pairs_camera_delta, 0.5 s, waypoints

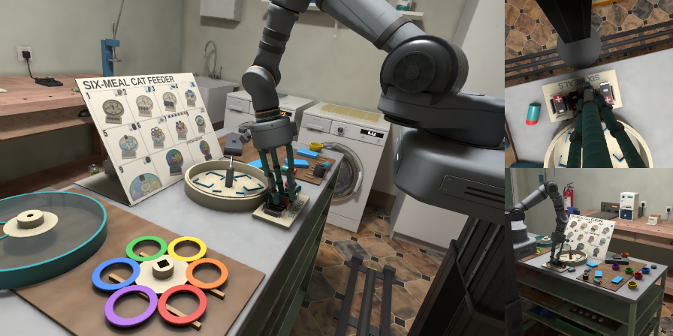R 80 71 777, 20 95 24, 7 23 -97, 34. Base. Camera 409, 13 -91 -39

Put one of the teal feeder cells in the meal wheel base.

position x=+1 y=-9 z=-4 rotation rx=+0.1 ry=-0.1 rz=+0.1 grip=+2 | base forward=+0 left=-1 turn_left=+0.0
